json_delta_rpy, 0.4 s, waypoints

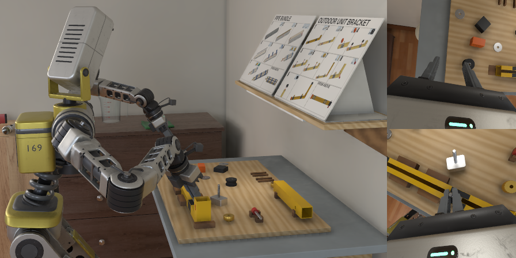R 412 -160 863, 44 34 -83, 59 -81 -1, 7. L 419 346 912, 52 -7 -85, -12 -99 0, 56. Base. Camera 109 -1802 1431, 18 96 -21, 98 -18 -1

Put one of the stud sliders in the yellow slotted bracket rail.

{"right": {"position": {"x": 0.6, "y": -14.2, "z": -1.0}, "rotation": {"roll": 0.1, "pitch": 0.2, "yaw": -0.1}, "grip": 0.00}, "left": {"position": {"x": -0.4, "y": 0.1, "z": 0.1}, "rotation": {"roll": 0.2, "pitch": 0.1, "yaw": -0.2}}}
